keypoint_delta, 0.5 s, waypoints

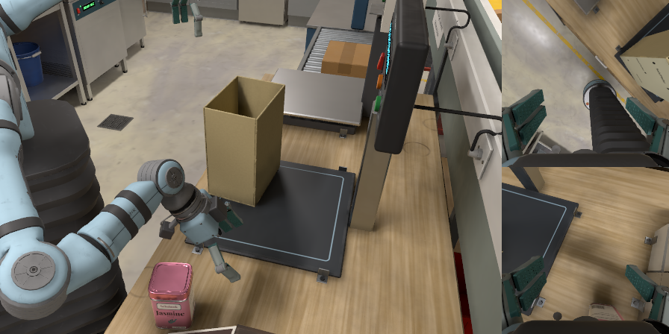R -22 637 577, 53 85 7, 6 4 -100, 120. L -170 411 1209, 0 100 0, 49 0 -87, 120. Camera 775, 1 60 80, 100 -1 0

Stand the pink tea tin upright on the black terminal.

R482537460521507477478495468 L500500500500500500500500500
